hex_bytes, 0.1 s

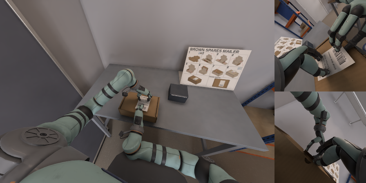R 4 469 279, 23 53 82, 14 -85 51, 20, tips 11 20 105, 18 53 106, 4 52 105. L 25 480 353, 1 100 1, -100 1 8, 40, tips 13 -13 105, 18 -66 105, 4 -65 105. Base. Head 22 43. Camera 569, -3 75 66, 100 4 0

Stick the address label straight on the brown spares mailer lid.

7F87E17CC800800800CE47FF8137FC800800800800800800800800800800800800799800800800800800800800800800800800800800800
